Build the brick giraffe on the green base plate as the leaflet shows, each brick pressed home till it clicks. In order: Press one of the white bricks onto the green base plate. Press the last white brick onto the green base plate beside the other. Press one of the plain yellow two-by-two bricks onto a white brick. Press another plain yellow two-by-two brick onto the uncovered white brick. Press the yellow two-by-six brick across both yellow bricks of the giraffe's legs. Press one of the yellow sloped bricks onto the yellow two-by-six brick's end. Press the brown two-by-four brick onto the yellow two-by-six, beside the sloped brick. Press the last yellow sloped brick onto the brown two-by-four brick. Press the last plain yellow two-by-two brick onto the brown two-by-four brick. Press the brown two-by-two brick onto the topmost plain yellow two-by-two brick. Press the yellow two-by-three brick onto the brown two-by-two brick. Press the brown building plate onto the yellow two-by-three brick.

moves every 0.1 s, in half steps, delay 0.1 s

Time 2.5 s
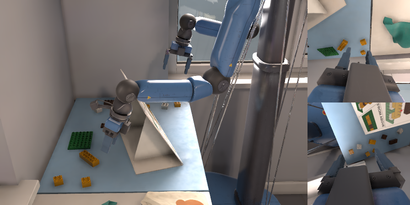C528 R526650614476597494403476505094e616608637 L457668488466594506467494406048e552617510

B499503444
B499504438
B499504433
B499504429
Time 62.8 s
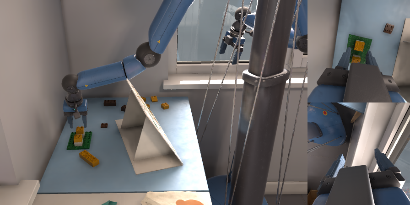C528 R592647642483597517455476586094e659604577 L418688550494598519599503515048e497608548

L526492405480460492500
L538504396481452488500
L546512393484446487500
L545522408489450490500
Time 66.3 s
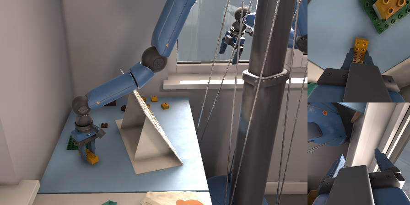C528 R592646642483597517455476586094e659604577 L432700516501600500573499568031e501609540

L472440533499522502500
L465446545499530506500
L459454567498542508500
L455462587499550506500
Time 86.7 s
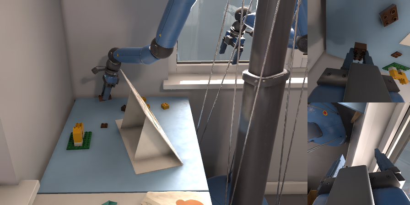C528 R592647642483597517455476586094e659604577 L433688619473596493541505409031e508609573

L459462375512422490500
L459468371507424495500
L462476368498426499500
L464482365491430500500
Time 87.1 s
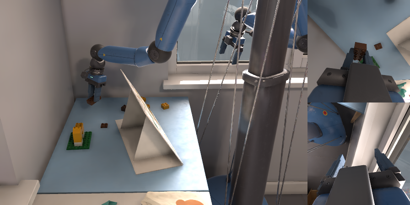C528 R592646642483597517455476586094e658604577 L425680592485598489585507447031e505610565

L467486368485436499500
L472492375479440498500
L481502398477452497500
L486512423479466496500
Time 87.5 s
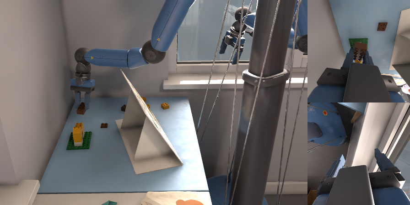C528 R592646642483597517455476586094e659604577 L418678564495596472600502492031e496607561

L491516448486478497500
L496514469492488498500
L500514487496494500500
L500514496498498499500
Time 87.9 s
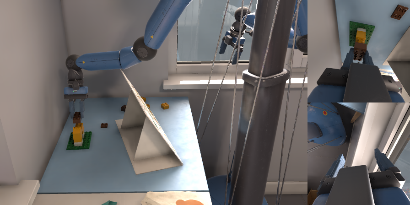C528 R592646642483597517455476586094e659604577 L417681554502593463600500507031e491604561

hold
hold
hold
hold
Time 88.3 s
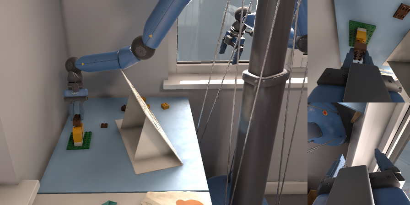C528 R592646642483597517455476586094e659604577 L417683554503593463600500507031e490604561

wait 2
L503508499
L504518497502500501500
L500518496
L500514496
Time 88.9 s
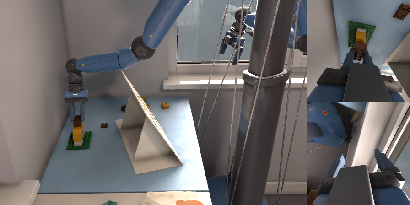C528 R592647642483597517455476586094e659604577 L417685553503593464600500507031e489604560

L499510497
L500508500
L500506500
L500506500
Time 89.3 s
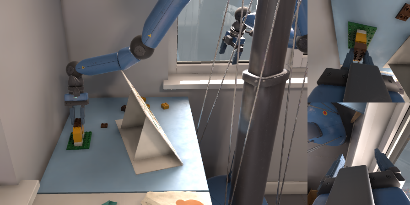C528 R592646642483597517455476586094e659604577 L417688553503593464600500507031e488603561

L503510499
L503518499
L503522499
L503526499
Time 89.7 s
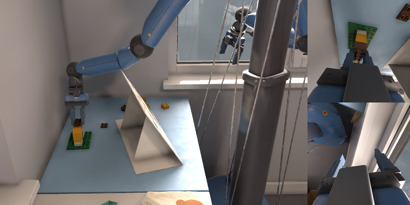C528 R593647642482597517455476586094e659604577 L417688553502593463600501507031e487602561

L503528499
hold
hold
hold
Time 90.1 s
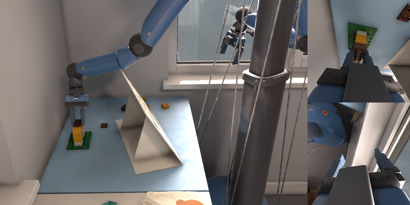C528 R593647642482597517455476586094e659604577 L417689553502593463600501507031e487602561

L503512499503500499510
L501502498503500499507
L500500500
L500498500500500500500
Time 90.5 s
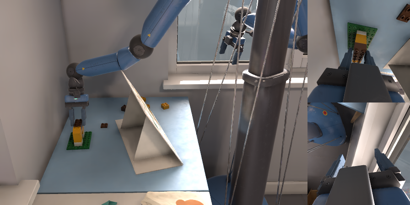C528 R592647642483597517455476586094e659604577 L417689553503593464600500507041e488603561

hold
hold
hold
hold
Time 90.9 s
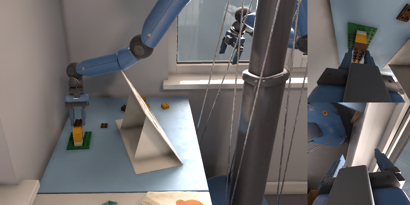C528 R593646642482597517455476586094e659604577 L417689553502593463600500507038e488603561

hold
hold
hold
hold
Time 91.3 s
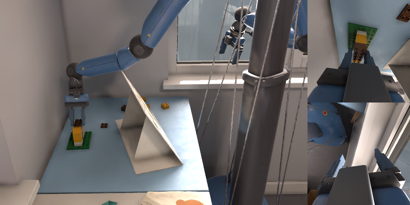C528 R592646642483597517455476586094e659604577 L417689553503593463600500507038e488603561

hold
hold
L499482502500500500510
L500466504502502501500
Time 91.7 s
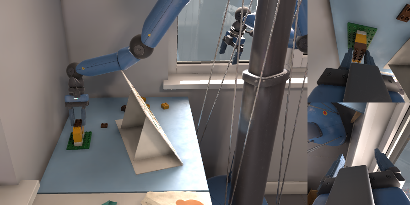C528 R592646642483597517455476586094e659604577 L417687553503593463600500507038e489603561

L505464516504504502500
L512470533508506502500
L523476559514512503500
L535482581518518505500
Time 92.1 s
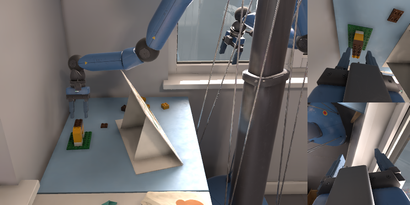C528 R592646642483597517455476586094e659604577 L420680561499595470600502501048e497607561

L547490601521522502500
L557500617523526498500
L565506623522530496500
L571510624520534492500
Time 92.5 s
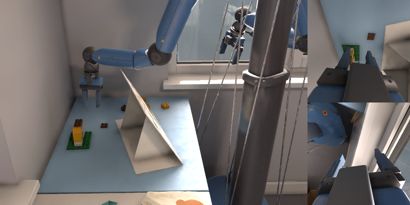C528 R592646642483597517455476586094e659604577 L432680585494599486598503482048e508612563

L576514623518536491500
L581516623518536491500
L588520617519534489500
L593522613523530490500
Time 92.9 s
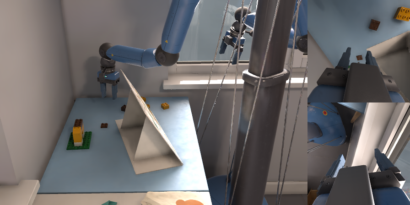C528 R592646642483597517455476586094e659604577 L450683612499600500590501457048e515613566

L598524607527524487500
L601526601531518484500
L596528590529510483500
L586530573527504482500
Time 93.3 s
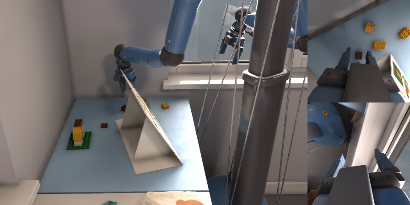C528 R592646642483597517455476586094e659604577 L471688634511597520583502445048e520614567

L565526554520500483500
L544520536514496487500
L527516521509496491500
L516514508505498496500
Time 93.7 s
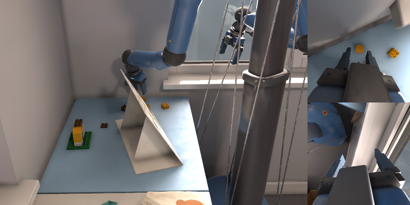C528 R592647642483597517455476586094e659604577 L482693643520593531584500446048e521614567

L505508503
hold
hold
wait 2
L499516502
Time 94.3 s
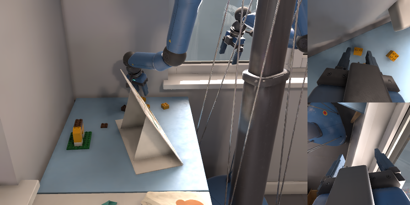C528 R592647642483597517455476586094e659604577 L483694643520593532584500446048e521614567

L499534502
L500540500
L500538500500500500472
L500530500
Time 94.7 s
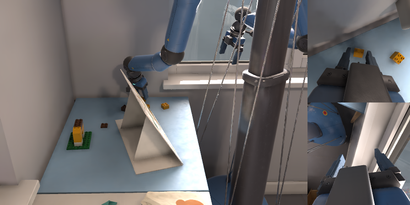C528 R592646642483597517455476586094e659604577 L483703643520593531584500446048e518613571

L500518500
hold
hold
hold
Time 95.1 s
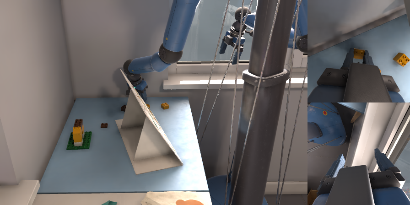C528 R593647642483597517455476586094e659604577 L483704644520593532584500446031e517612572

L501504498500500500490
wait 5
L499488497
L494472495
L479460485495502504500
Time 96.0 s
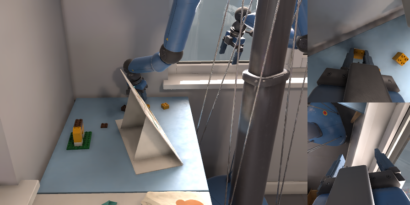C528 R592647642483597517455476586094e659604577 L482702643520593532584500446031e518613570

L464456470491504509500
L448454453486504511500
L431452437480502512500
L417454421476500512500
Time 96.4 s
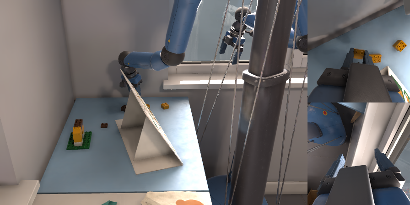C528 R593646642483597517455476586094e659604577 L471691633513597522583501444031e519614567

L408460408472496510500
L406464398474490507500
L411468393480484503500
L417474390487478503500
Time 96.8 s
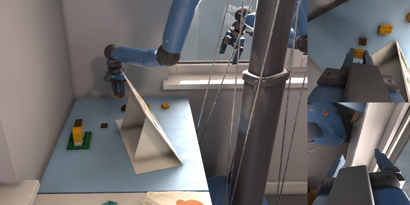C528 R592647642483597517455476586094e659604577 L451683611507600505587496450031e513613565

L423476388496474503500
L429480385504472502500
L432482384508470502500
L433484385513468502500
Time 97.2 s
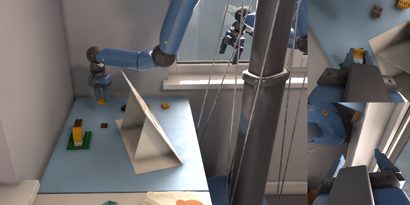C528 R592646642483597517455476586094e659604577 L435679586505600508595498470031e509612559

L437484387518466500500
L442486389521466499500
L448490397523468498500
L456500415523472498500
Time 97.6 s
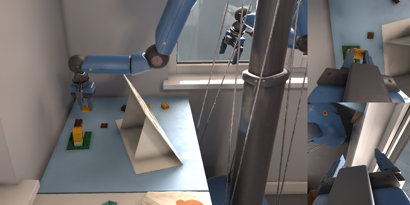C528 R592646642483597517455476586094e659604577 L422676562502597525600500495031e501610551

L467508433520478501500
L478512455515486501500
L488514471509492500500
L494514486
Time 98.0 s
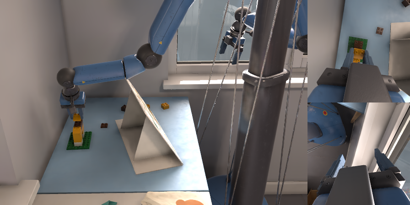C528 R592646642483597517455476586094e659604577 L417678551498593537600500507031e495607544

L499514497500498500500
L500508500
hold
hold
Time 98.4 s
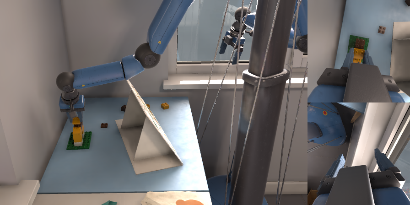C528 R592646642483597517455476586094e659604577 L417680550498593537600500508031e494606544

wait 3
L502504501
L504508502502500501500
L502508501
L500508500
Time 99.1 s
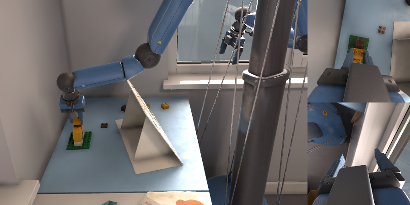C528 R592647642483597517455476586094e659604577 L417682551497593538600500508031e494606544

L500506500
L500506500
L500510500
L502514501
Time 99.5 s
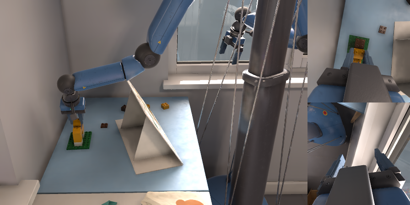C528 R592646642483597517455476586094e659604577 L417683551497593538600500508031e494606544

L502518501
L502520501
L502516501498500499500
hold
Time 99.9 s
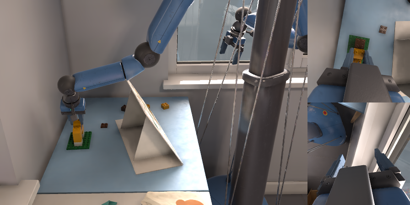C528 R593647642482597517455476586094e659604577 L417684551497592538600500508031e493606544

hold
L502508501500500500510
L502500501500500500507
hold
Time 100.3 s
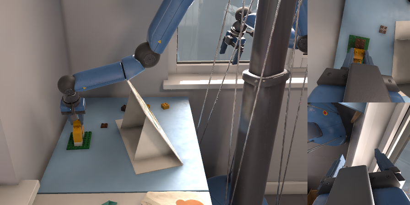C528 R593647642483597517455476586094e659604577 L417684551497593538600500508031e494606544

L500498500
hold
hold
hold
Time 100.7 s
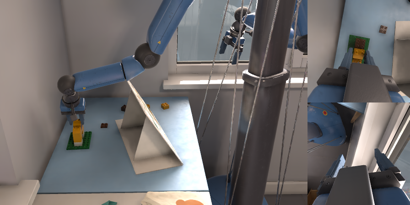C528 R592646642483597517455476586094e659604577 L417684551497593537600500508038e494606544

hold
hold
L500488500500500500510
L501472503
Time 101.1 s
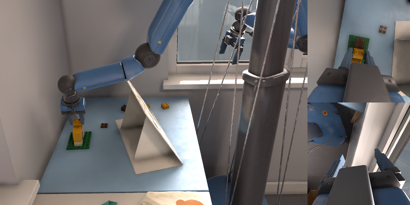C528 R592646642483597517455476586094e659604577 L417683551497593537600500508038e495607544

L504466509497500496500
L510468516495498493500
L520468535488496489500
L533470553480492483500
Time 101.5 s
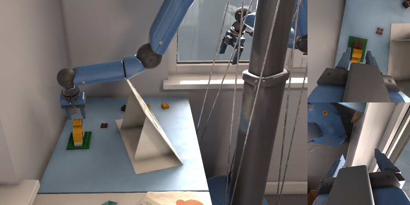C528 R592646642483597517455476586094e659604577 L419676553500594534600497509048e497608547

L545478570473486479500
L555484582464482477500
L564488589459478479500
L570488595456476484500
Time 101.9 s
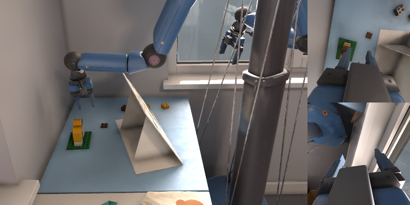C528 R592646642483597517455476586094e659604577 L429671570512599512596486522048e502610556

L574490597457474491500
L578492594461476498500
L581498591468482506500
L585506589477488515500
